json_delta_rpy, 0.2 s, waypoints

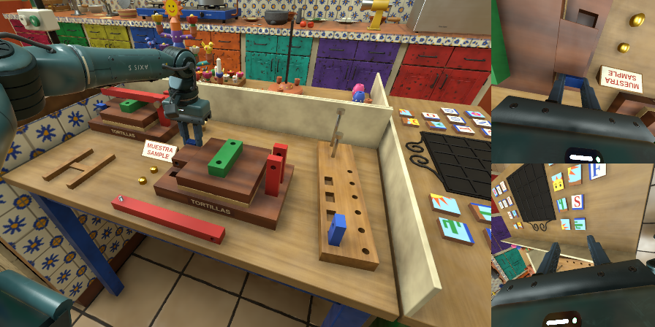R 446 -300 230, 51 -9 -85, -86 -8 -51, 52. L 573 352 81, 2 0 -100, 1 100 0, 29. Base. Head 20 38. Camera 109 29 425, 74 27 -61, 34 -94 0

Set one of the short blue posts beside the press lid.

{"right": {"position": {"x": 1.0, "y": 0.7, "z": 0.2}, "rotation": {"roll": 0.0, "pitch": 0.1, "yaw": 0.0}}, "left": {"position": {"x": 1.0, "y": 0.4, "z": -1.0}, "rotation": {"roll": -0.2, "pitch": 0.3, "yaw": -0.1}, "grip": 0.00}, "base": {"forward": 0.1, "left": 0.2, "turn_left": 0.0}, "head": {"pan": -0.1, "tilt": 0.0}}
